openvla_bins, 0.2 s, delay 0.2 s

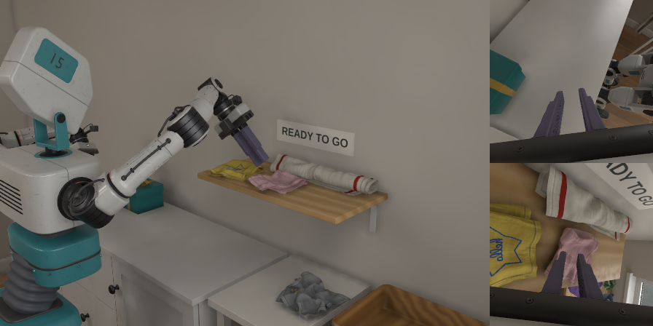R 48 -11 1542, 59 81 0, 56 -41 -72, 22. L -564 78 1966, 42 90 -8, -22 2 -98, 30. Base. Camera 839, -1 -96 -29

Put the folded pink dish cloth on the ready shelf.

126 121 113 148 121 133 43 128 128 128 128 128 128 60 128 128 128
